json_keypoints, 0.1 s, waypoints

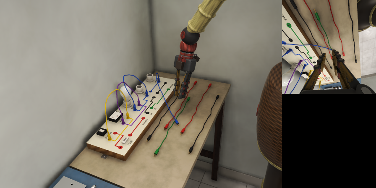R 562 -36 130, 9 28 -95, -95 32 0, 25. Base. Camera 145 1004 878, 43 -71 -55, -88 -46 -9
{"arm": {"points": [550.9, -70.4, 244.7, 583.2, -43.4, 130.2, 540.7, -29.3, 130.3]}, "base": [0.0, 0.0, 0.000]}

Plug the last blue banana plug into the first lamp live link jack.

{"arm": {"points": [556.8, -33.7, 236.6, 580.8, -6.6, 120.1, 536.2, -10.7, 118.6]}, "base": [0.5, 0.2, 0.000]}
